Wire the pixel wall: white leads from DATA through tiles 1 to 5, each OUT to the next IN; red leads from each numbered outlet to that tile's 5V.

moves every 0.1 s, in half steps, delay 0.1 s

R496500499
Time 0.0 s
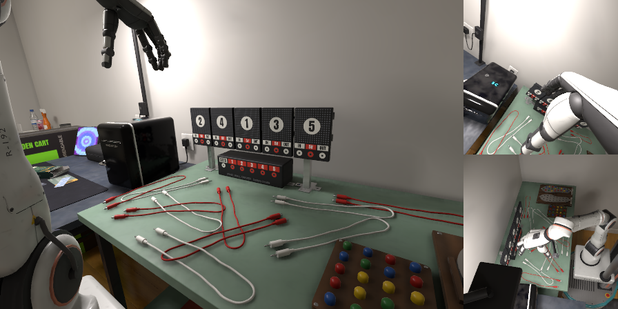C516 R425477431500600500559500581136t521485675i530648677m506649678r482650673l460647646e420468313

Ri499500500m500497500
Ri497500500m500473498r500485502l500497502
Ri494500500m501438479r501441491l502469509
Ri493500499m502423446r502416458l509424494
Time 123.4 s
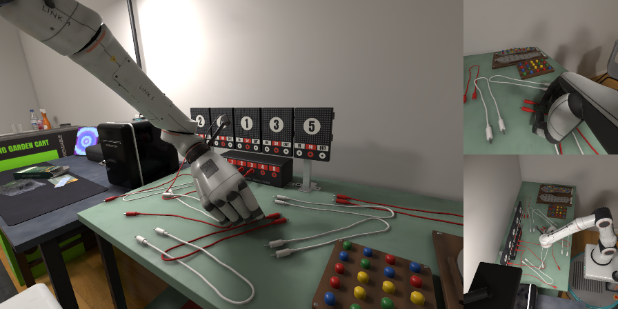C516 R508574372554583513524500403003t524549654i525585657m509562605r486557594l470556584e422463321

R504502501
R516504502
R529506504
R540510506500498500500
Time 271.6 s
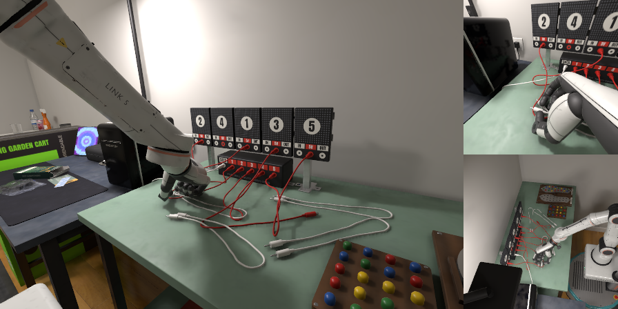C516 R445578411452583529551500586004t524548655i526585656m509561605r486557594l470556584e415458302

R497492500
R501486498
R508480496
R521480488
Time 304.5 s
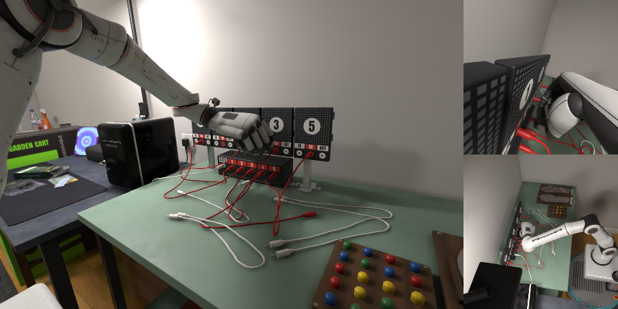C516 R519552420549586512576465445000t524558654i527575657m509561600r486557589l471556580e425471338

R486486485t500492500i499509500m500500503l500500504
R479482475i499508500m500500503r500500503
R468482460i499504500m500501503r500500502l500500502
R455488446502500501500l500499501
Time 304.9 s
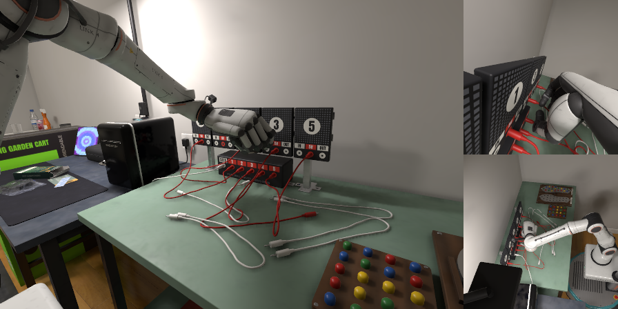C516 R516548415549586512576465445002t524550654i526584657m509561603r486557592l470556584e423468334

R448502443503496502500i499500500
R443518449505492506500
R436540466512488514500
R431560483518484520500
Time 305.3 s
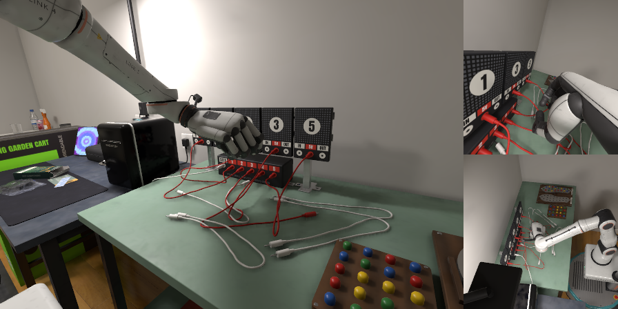C516 R504550404546587518579470447003t524549654i525585657m509562605r486557593l470555584e417462321

R431572493521482525500
R434576497525484527500
R449572503523488524500
R467562508514492518500
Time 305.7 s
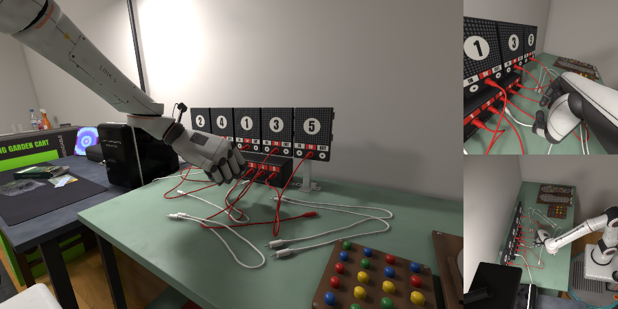C516 R490565404527589537588492453003t524549654i525585657m509562605r486557593l470555584e413459310

R486548510507496510500
R497530508
R500514503
R499504502
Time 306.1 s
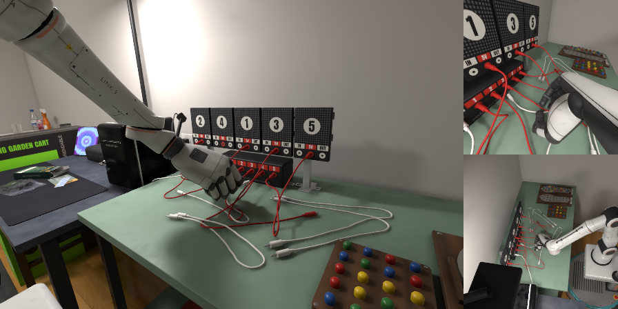C516 R487574406521588543590500456003t524549654i525585657m509562605r486557593l470555584e414459311

hold
hold
R503502510
R508504523499502502500
R513506537499504502500
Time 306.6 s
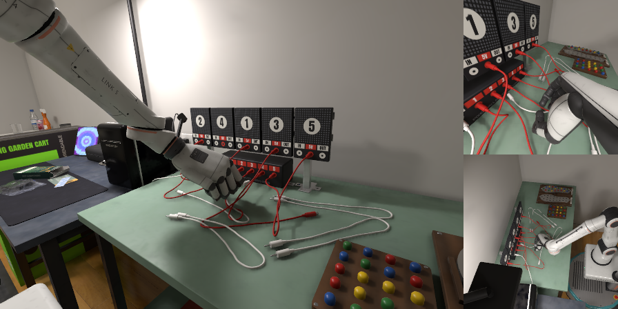C516 R487574406521588543590500456003t524549654i525585657m509562605r486557593l470555584e414459312

R516506543500504500500
R512512538
R509520529498502499500t500501500
R505526513
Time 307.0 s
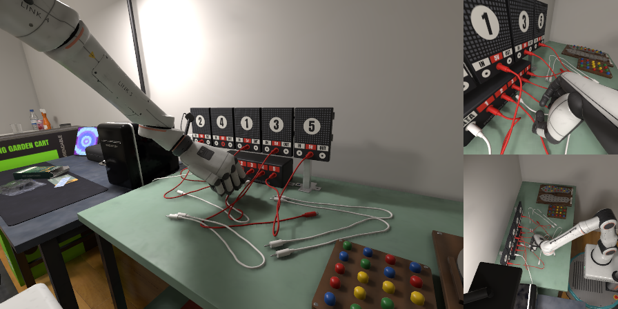C516 R490576415521589541589501454003t524549654i525585657m509562605r486557593l470555584e417462321

R501528506i500499500
R499522502i500498500
R497516500
hold
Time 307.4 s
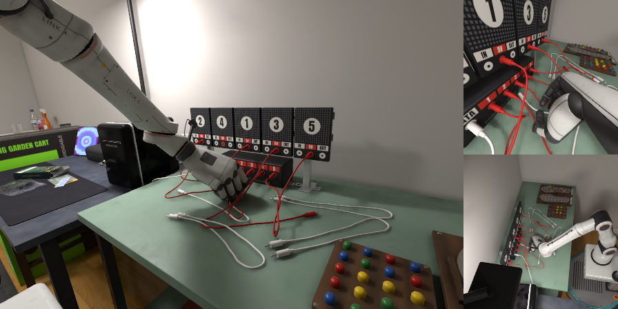C516 R492580417522589541588500453002t524550654i525584656m509562605r486557593l470555584e419464326

hold
hold
R492510504
R488510506
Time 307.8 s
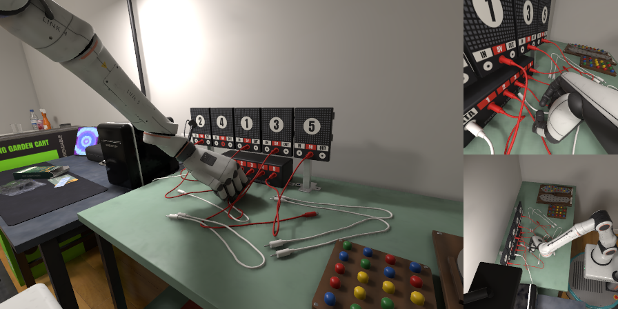C516 R492580417522589541588499453002t524550654i526584656m509562605r486557593l470555584e419464326

R487510508t500499501
R488510506i500498501
R489510505
hold
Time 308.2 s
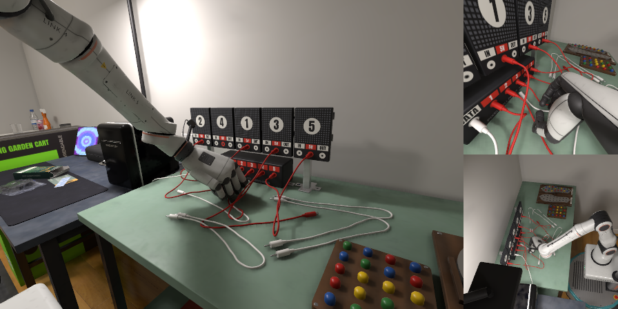C516 R490580417523589541588499453003t524550655i525585657m509562605r486557593l470555584e418464326

R493512503i500497501
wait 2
Rt500505500i500499500
Ri500499499
Rt500505499
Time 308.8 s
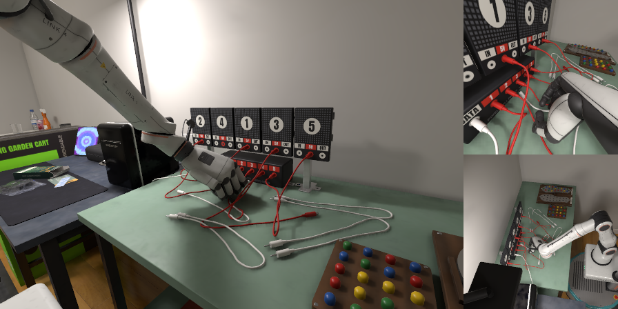C516 R490580417523589541588499453002t524550655i526584657m509562605r486557593l470555584e418464326

Rt500504500i500499500
Ri499500500
Rt500503500
Rt500504499
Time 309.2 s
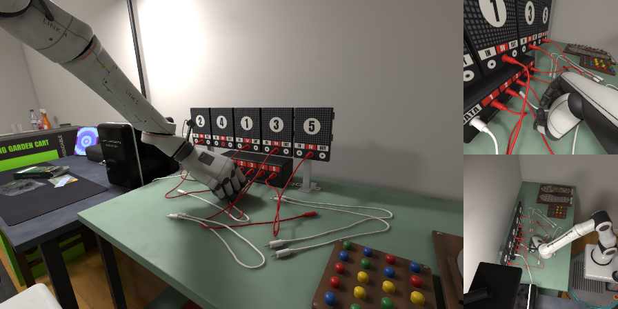C516 R490580418523589541588499453000t524556655i526585656m509562605r486557593l470555584e418464326

Rt500504500i500500501
Ri500501501
Rt500503500
Rt500500499
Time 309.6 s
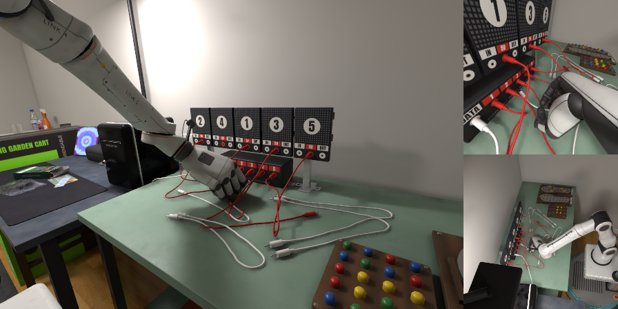C516 R490580418523589541588499453000t524560655i525586656m509562605r486557593l470555584e418464326

Rt501502498i500497499m500500499
Rt500501500i499501501m499500500
Rt500501499i499499500
R494510501502500501500t500504498i500495499m500500497r500501497l500501497
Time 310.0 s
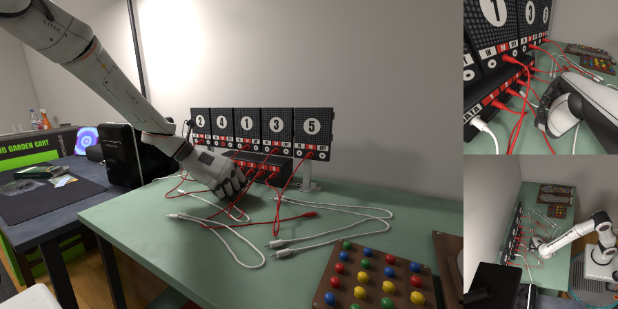C516 R490581418522589541588499453000t525561654i526586655m509562605r486557593l470555584e418464327

Rt501508495i501491497m501500495r500500496l501501496
Rt502508495i502491496r500500496
Rt501507496i501492497m500500495r499500496l501501496
Rm500500496r499500496
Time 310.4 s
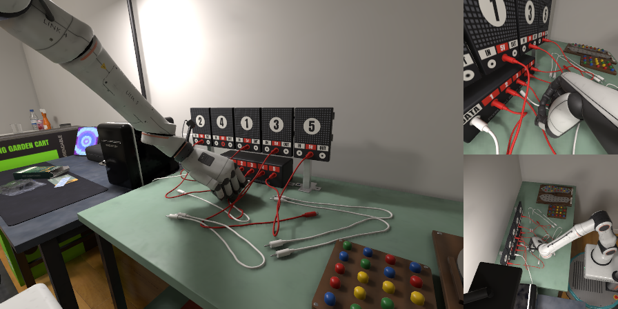C516 R490581418523588541588499453000t525564652i526584654m509562601r486557590l470556581e418464326

Rm500500496r500501496l501501497
Rm500500496r500501496l500501497
Rt501507497m500500496r500501496l500501497
Rm500500496r500501496l500501497
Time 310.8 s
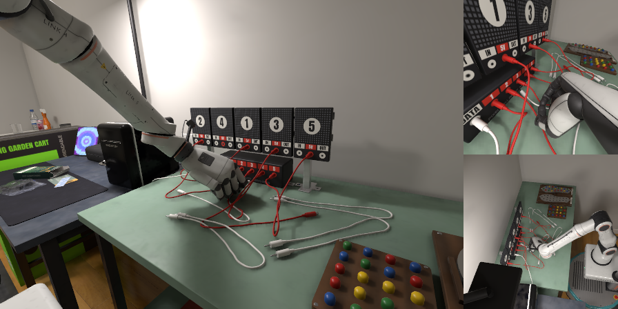C516 R490581418522588541588500453000t525564652i526584654m509562595r486558584l470558576e418464326

R494506501m500500496r500501497l500501497
R496504499m500501497r499502497
R495498497m500501497
R495492494i501491497m500501498r499502499
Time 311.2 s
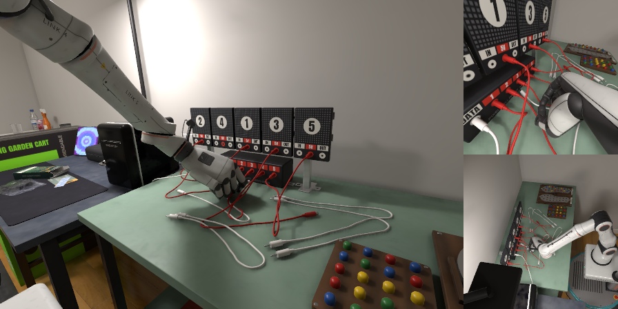C516 R490580418522588541588500453000t525565653i526584655m509563590r486559581l469559573e418464326

R491488491t502508496m500501499r500502499
R486486485
R486490482i502491496
R486492485
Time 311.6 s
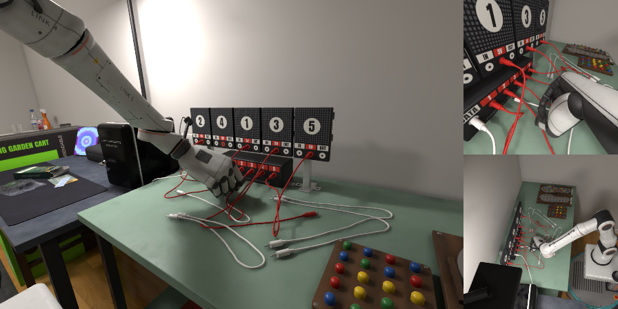C516 R489578416522588541588500453000t525564653i526583655m509564589r486561580l469559573e417463323

R491498491
R495500497t501509495
hold
hold
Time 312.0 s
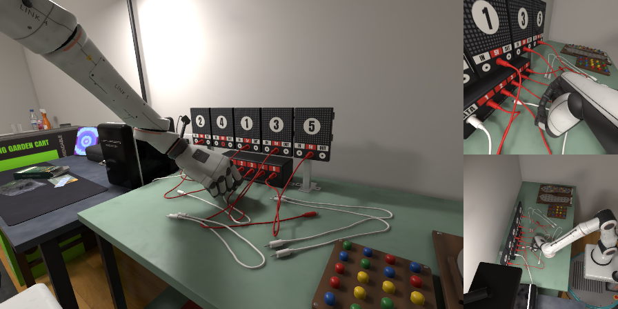C516 R487577414522588541588500453000t525564653i526583656m509564589r486561579l469559573e416462320

R493502490500498500500
R486502478499494502500
R480504463497490500500
R477504454497488500500
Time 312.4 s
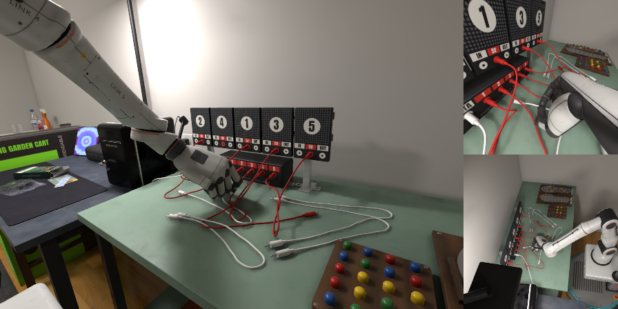C516 R485577410520589541590500456000t525564653i526583656m509564589r486561579l469559573e415461318

R476506451499484502500
R479504453500480500500
R481506457498476499500
R483508458498474499500
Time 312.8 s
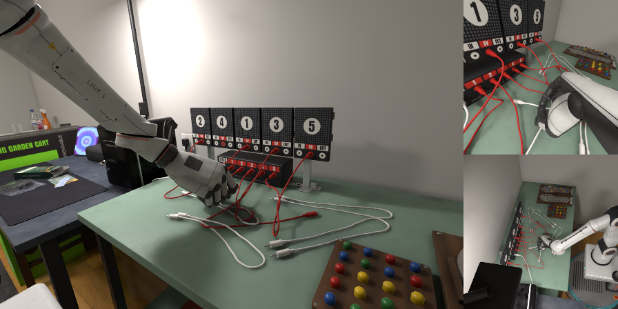C516 R481578401515589543594500466000t525564653i526583656m509564589r486561579l469559573e412458306

R486508458500474500500
R486508461500474500500
R491506469500478500500
R492506477500484500500
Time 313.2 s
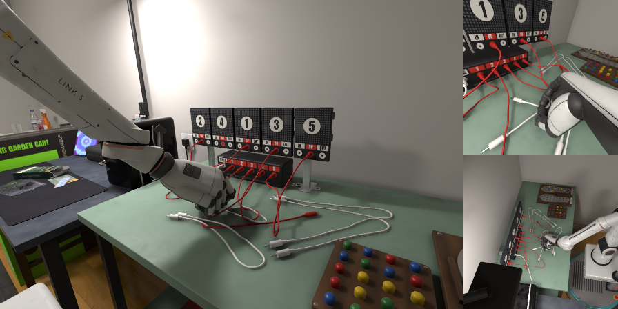C516 R477579391506589545599500488000t525564653i526583656m509564589r486561579l469559573e408457293

R494504488
hold
R499504502497500500500
R499504502
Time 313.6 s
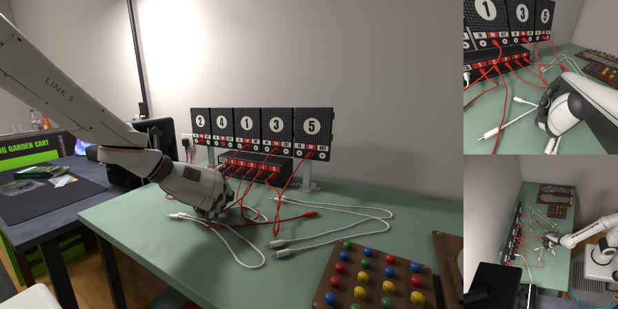C516 R476579389503589546600500493000t525564653i526583656m509564589r486561579l469559573e406457289

hold
hold
Rt501508495m500500501
Rt500500498i500495498m500499506r500498503l501498503
Rt500490500i500499500m500500510r500499507l501497508
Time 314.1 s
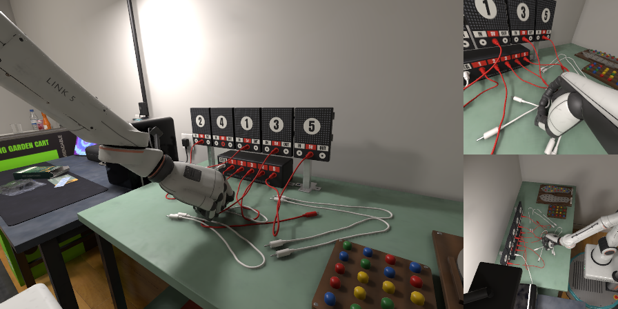C516 R477580389503589545600500493000t525564653i526583656m509564589r486561580l469559573e406457289

Rt499486501i499502501m500498514r500497512
Rt500486502r500498510
Rt499493501l500500502
Rt500498500m499500503r500500503l500500502
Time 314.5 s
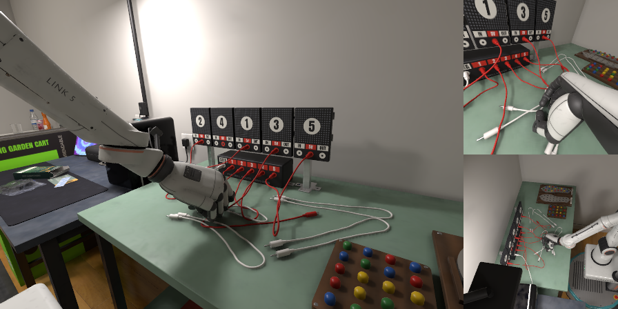C516 R477580389503589545600500493003t524549655i525584656m509562604r486557592l469556581e406457289

Rr500500502l500500502
Rl501500503
hold
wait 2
R499500504501500498500
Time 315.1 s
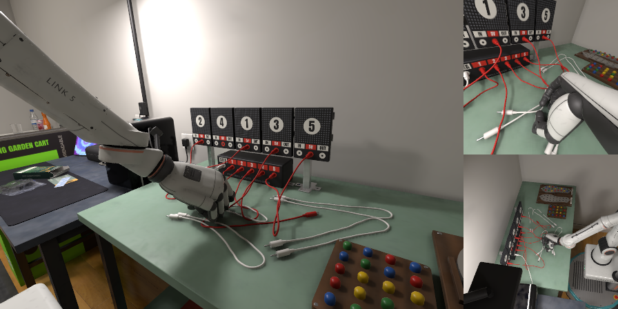C516 R477580389503589545600500493003t524549654i525585657m509561605r486557594l470556584e406457289

R500498510503500500500
R503496517507500500500
R507492525510500500500
R510492527510502500500
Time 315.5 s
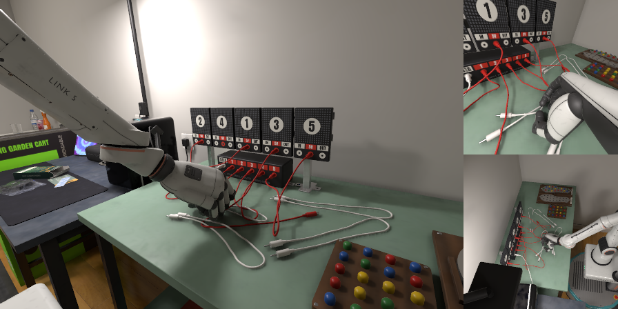C516 R477579391503588547600500493003t524549654i525585657m509561606r486557594l470556584e406457290

R508494523508502499500
R504496515
hold
R498500503503500500500
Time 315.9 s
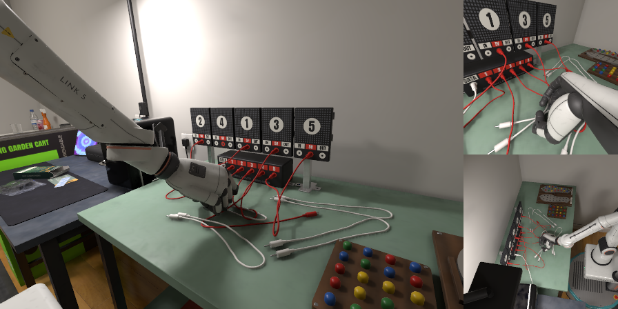C516 R479577396504585552600500492003t524549654i525585657m509561606r486557594l470556584e408457292

hold
Ri501500500
hold
R495500504498498499500
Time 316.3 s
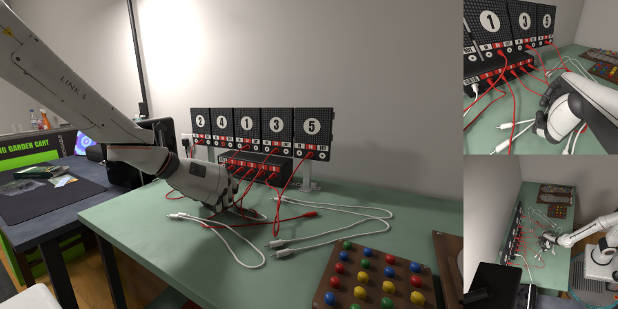C516 R479577396504585553600500492003t524549654i525585657m509561606r486557594l470556584e408457292

R490500510498494499500
R486500520496488499500i499499500
R479500529496482499500
R476500534496478499500
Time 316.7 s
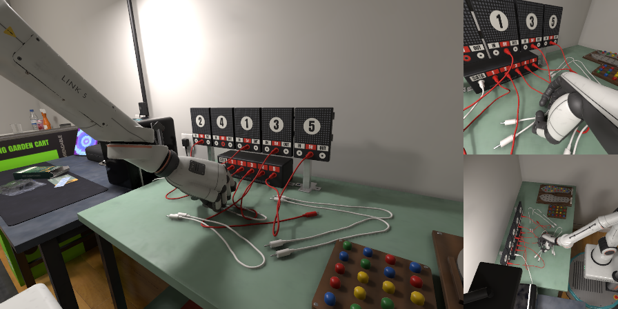C516 R477576399501586551600500499003t524549654i526585657m508562606r486557594l470556584e408457293

R474502533496478499500
R477506533496482499500
R485512528497488500500
R494518523
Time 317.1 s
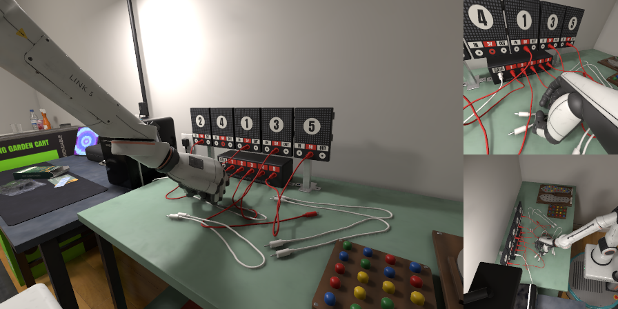C516 R472577406494588548599499513003t524549654i525585657m508562606r486557594l470556584e409457295

R503516517
R508512516501504498500
R514506515501508498500
R513502517500510500500
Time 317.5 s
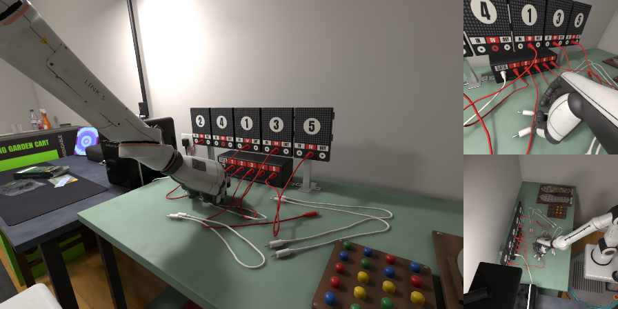C516 R473580410494588548599500512003t524549654i525585657m508562606r486557594l470556584e411457301

R510502520502512501500t500500501
R505504523503512500500
R504504525503510500500
R502506521501508498500
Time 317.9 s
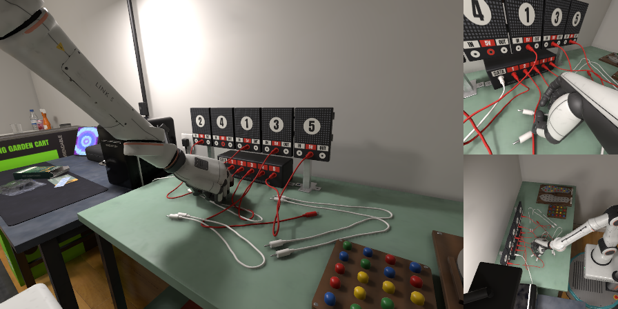C516 R476580413498587549600500505003t524549655i525585657m508562606r486557594l470556584e413458306

R502508514
R500508507
hold
R499506502500500500500
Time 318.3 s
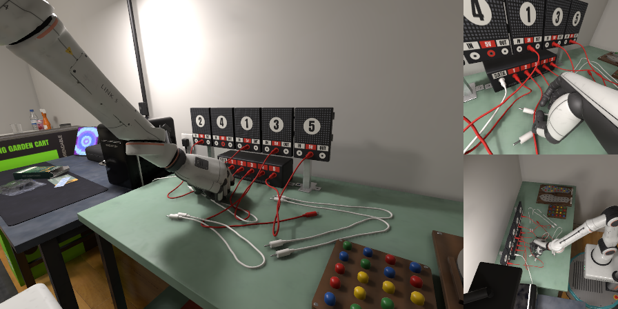C516 R477581416500587550600500501003t524549654i525585657m508561606r486557594l470556584e414459310

Rt500499501
hold
hold
R495506504500498500500t500497502i500501500
R491504509501496498500i500502500
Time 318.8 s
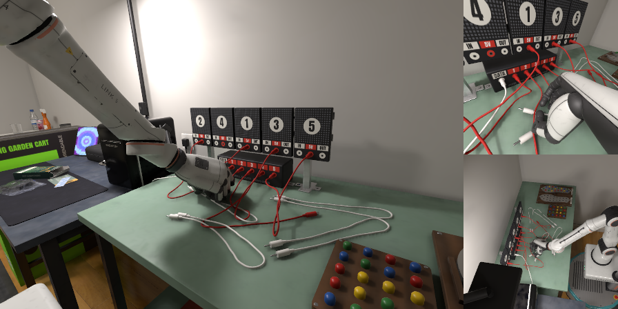C516 R477581416500587550600500501003t525549654i525585657m508561606r486557594l470556584e414459310

R487502511503494500500t500496502
R485502514503492500500
R488502516501492498500t499497501
R490502517i499500500
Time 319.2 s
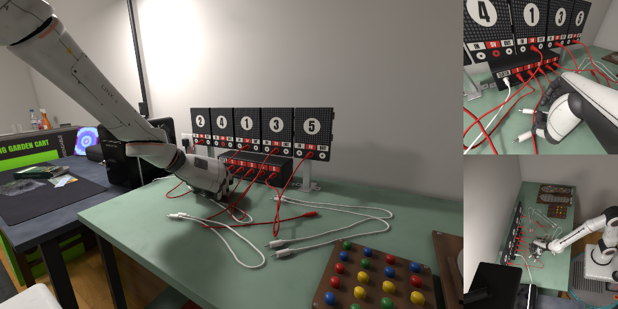C516 R475581418498586551600500505006t525547655i526586657m508562606r486557594l470556584e414459310

R494502518500498500500
R494502518
R496506512
R497506508
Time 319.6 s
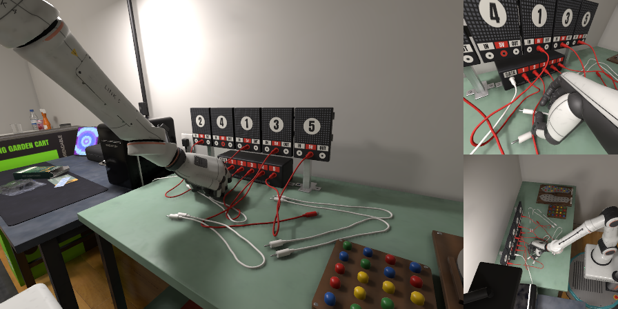C516 R474581422496586551600500508007t524546655i525586657m509562606r486557594l470556584e415459312

R499506504t500500501
hold
hold
hold
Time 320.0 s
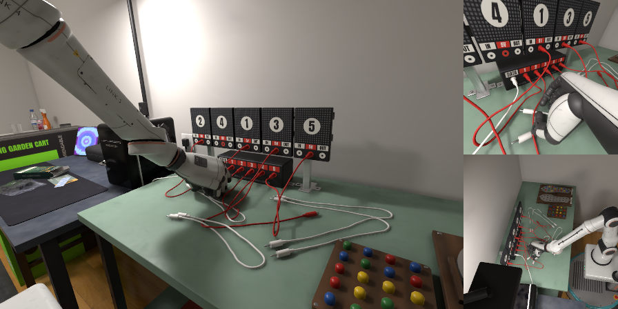C516 R473581423496586551600500508006t525546655i525586657m509562606r486557594l470556584e415459313

hold
R499504494t499502500i500498499
R499502487t500504498i501496498m500500498r500500498l500500499
R500500476498500499500t500509496i502491496m500499495r500500496l500500496
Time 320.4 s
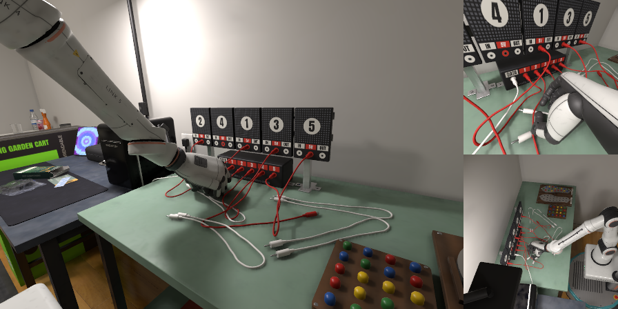C516 R473581422496586551600500508006t525547655i525586657m509562606r486557594l470556584e415459312

R501494471497498500500t501511495i502489495r500500496l501501496
R497484473497496500500t501508497i501492497m500500495r500500496l501501496
R494476481497494498500t499494503i498506503m500500503r500500503l500500503
R486476492496492499500m500500503r500500503l500499502
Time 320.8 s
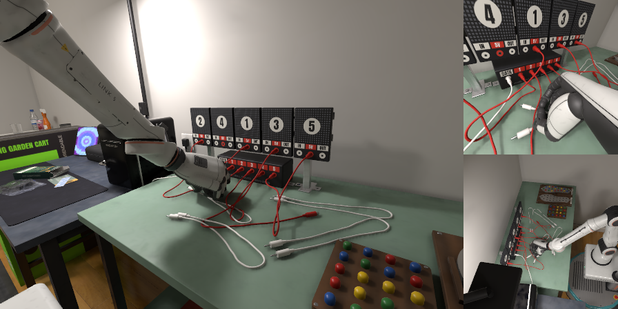C516 R474580417496587550600500509000t525556651i527577652m509561601r486557590l470556580e413458307

R481478506496492499500m500500503l500500502
R480488515496492499500m500501502r500500501l500500502
R482496514496492499500i500501501m500501502
R489502509m500501502
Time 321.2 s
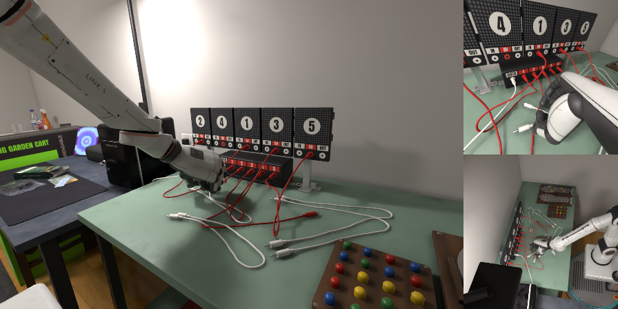C516 R470574417493588547599499515002t524549654i525584656m509561603r486557593l470556583e412458302

Rl501499501
hold
hold
hold
hold
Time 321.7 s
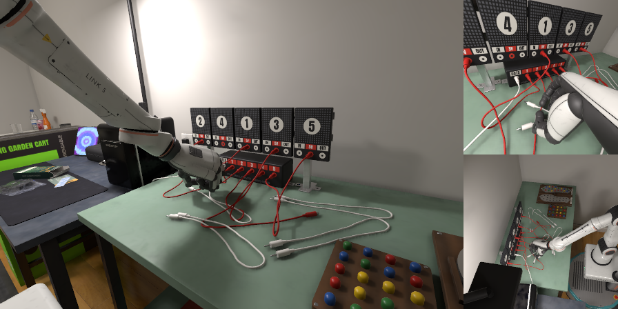C516 R469574418493589546599500517004t524549654i526585657m509562605r486557594l470555585e412458303

hold
R499504502
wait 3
R501504508503502500500
R506506519506506502500
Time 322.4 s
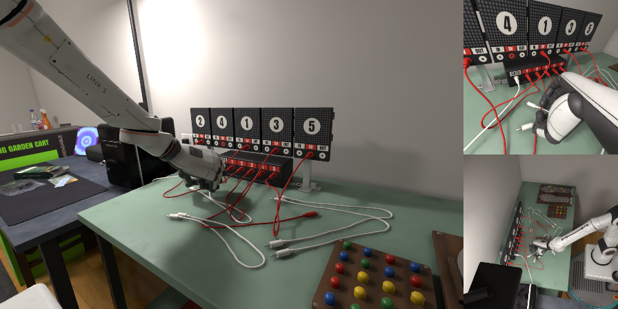C516 R469574418493589546599500517004t524549654i526585657m509562605r486557594l470555585e412458303

R509510529509508501500
R514512532509510501500
R510518527507508500500
R504520518506504499500
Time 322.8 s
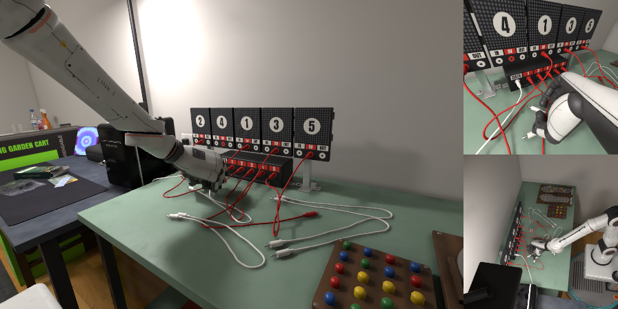C516 R472576424494586551599500511004t524549654i526585657m509562605r486557594l470555585e414459309

R499524509503502500500
R498522503
R499518502
R497514500
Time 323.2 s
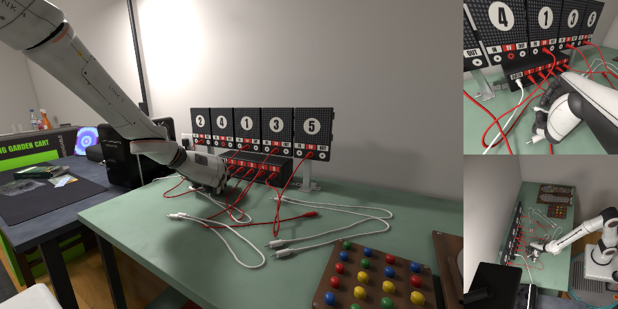C516 R473580426495585553600500509003t525549654i526585657m509562605r486557594l470555585e415460314

hold
hold
hold
Ri499500500
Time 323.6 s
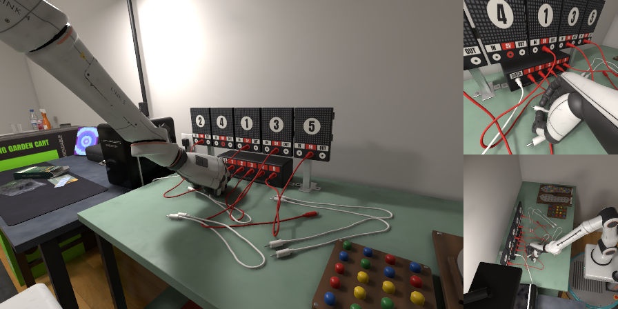C516 R473581426495585553600500509003t525549654i526584656m509562605r486557594l470555585e416460315

Rt499503501i500496500
Rt499504500i500495500
hold
Rt499503500i501495500
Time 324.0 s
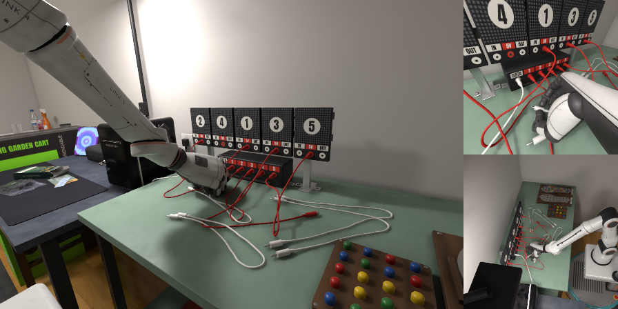C516 R473581426495585553600500509000t525552654i526581657m509562605r486557594l470555585e416460315

Rt499499500i500499500
Rt500503499i501496498m500500498r500500498l500501498
R497508500t500507497i501493496m500499495r500500496l501500496
Rt500508497i501492496l501501496
